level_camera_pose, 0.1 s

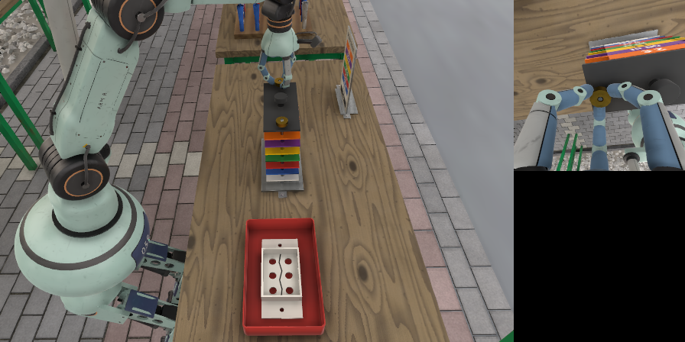R 34 580 869, 1 100 0, -64 0 -77, 23, tips 0 -18 146, 17 11 146, -18 11 146. Base. Camera 823, -4 73 68, 100 5 0
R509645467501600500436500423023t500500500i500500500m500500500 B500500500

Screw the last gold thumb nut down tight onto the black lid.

R508644467501600500446500416010m501499500
